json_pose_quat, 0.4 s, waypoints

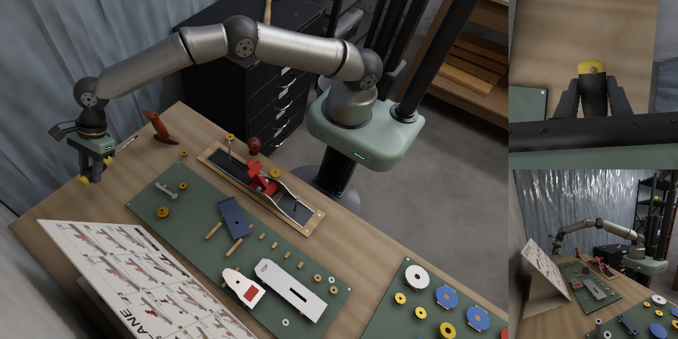R 721 -390 907, 46 7 -88, 17 -99 1, 33. Base. Camera 846 237 1639, -46 -34 -82, -62 78 3
{"arm": {"position": [0.721, -0.390, 0.907], "rotation": [0.017, -0.967, -0.082, -0.241], "gripper": 0.033}, "base": [0.000, 0.000, 0.000]}

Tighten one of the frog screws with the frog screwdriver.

{"arm": {"position": [0.684, -0.266, 0.952], "rotation": [0.002, -0.908, -0.004, -0.418], "gripper": 0.030}}
